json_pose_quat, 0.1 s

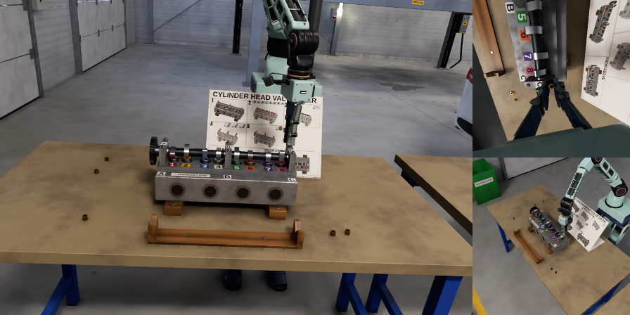R 531 -43 1005, 0 0 -100, -98 -19 0, 12. Base. Camera 1587 -289 1387, -92 8 -39, 5 100 7
{"arm": {"position": [0.531, -0.043, 1.005], "rotation": [0.001, 0.770, -0.638, -0.001], "gripper": 0.012}, "base": [0.000, 0.000, 0.000]}

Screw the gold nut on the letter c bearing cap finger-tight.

{"arm": {"position": [0.531, -0.040, 1.006], "rotation": [0.001, 0.587, -0.809, -0.001], "gripper": 0.007}}
